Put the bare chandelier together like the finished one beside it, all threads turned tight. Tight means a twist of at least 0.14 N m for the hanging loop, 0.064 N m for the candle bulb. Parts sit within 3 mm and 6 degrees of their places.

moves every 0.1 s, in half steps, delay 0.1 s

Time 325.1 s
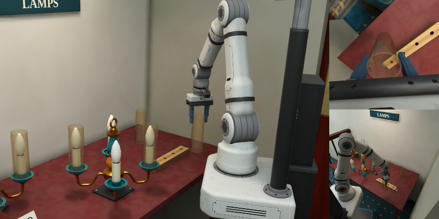C518 R545652682500600500405501467057e565529621

R417434470
R418436468
R418436468
R415436469
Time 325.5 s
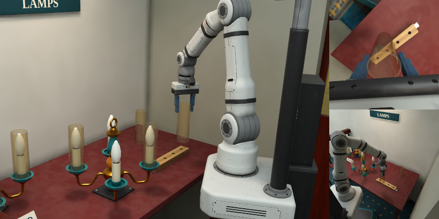C518 R528638676500600500405501467057e564526610

R414438468
R412440467
R412442467
R412442467
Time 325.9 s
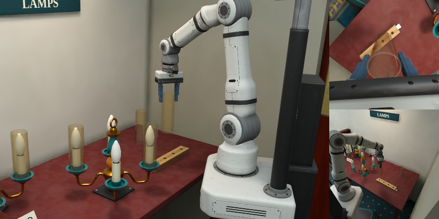C518 R507624667500600500406500467057e562526604

R412444467
R412444467
R412446467
R410448467
